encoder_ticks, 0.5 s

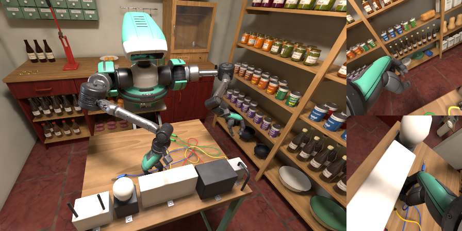R joints 112 12 -111 70 -83 91 -30, 578 -41 49, 6 34 -94, -7 -94 -34, 9, tips 15 36 125, 24 60 126, 6 59 126, -11 43 56, -22 42 51. L joints 128 74 -124 123 -132 103 -44, 482 409 108, 31 16 -94, -6 -98 -19, 23, tips 15 -27 125, 24 -66 126, 6 -66 125, -10 -40 66, -21 -39 59. Torso joints 207. Base. Camera 980 -132 658, -77 28 -58, 30 95 5
3319,2179,785,2844,1109,3079,1712,9,15,36,125,24,60,126,6,59,126,-11,43,56,-22,42,51,3509,2887,640,3451,541,3220,1550,23,15,-27,125,24,-66,126,6,-66,125,-10,-40,66,-21,-39,59,207,0,0,2048

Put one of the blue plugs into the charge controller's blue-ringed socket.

3325,2187,773,2879,1088,3056,1761,0,20,73,106,21,41,118,5,41,116,-10,41,60,-21,40,55,3509,2886,641,3451,542,3221,1550,23,15,-27,124,24,-66,126,6,-66,125,-10,-40,66,-21,-39,59,207,0,0,2048
